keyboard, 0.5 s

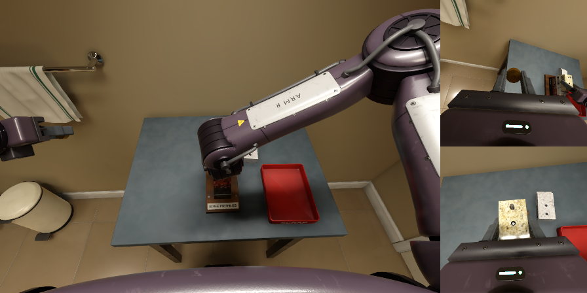R 4 509 365, -3 73 68, 100 0 4, 56. L -375 347 300, 16 71 69, 96 -27 6, 29. Base. Head -2 53. Camera 633, 0 80 60, 100 0 0

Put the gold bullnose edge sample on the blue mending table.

R> r26 x10 L> x29
